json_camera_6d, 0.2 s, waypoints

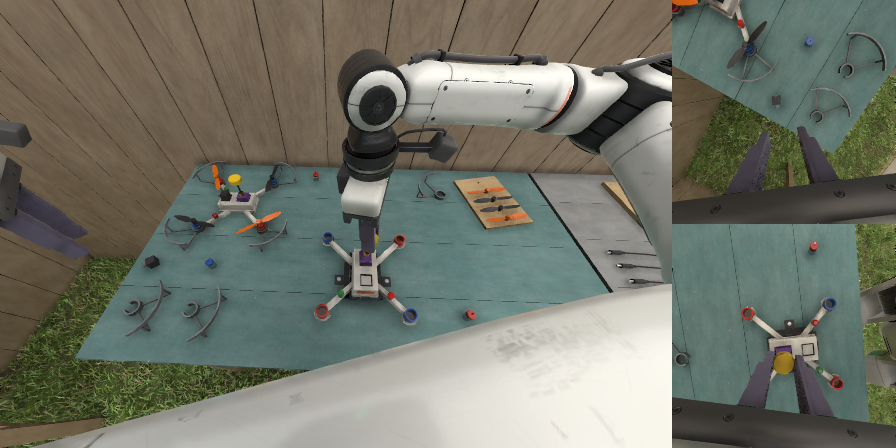R 66 26 428, 12 62 77, -30 77 -57, 30. L -483 32 415, 0 59 80, 59 65 -48, 42. Base. Camera 515, 0 -60 -80
{"right": {"position": [0.066, 0.026, 0.428], "rotation": [0.946, 0.165, -0.279, -0.301, 0.767, -0.567], "gripper": 0.030}, "left": {"position": [-0.483, 0.032, 0.415], "rotation": [0.810, -0.473, 0.347, 0.587, 0.651, -0.482], "gripper": 0.042}, "base": [0.000, 0.000, 0.000]}

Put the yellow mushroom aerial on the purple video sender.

{"right": {"position": [0.066, 0.030, 0.433], "rotation": [0.946, 0.165, -0.278, -0.301, 0.767, -0.567], "gripper": 0.020}, "left": {"position": [-0.483, 0.032, 0.415], "rotation": [0.810, -0.473, 0.347, 0.586, 0.651, -0.482], "gripper": 0.042}, "base": [0.000, 0.000, 0.000]}
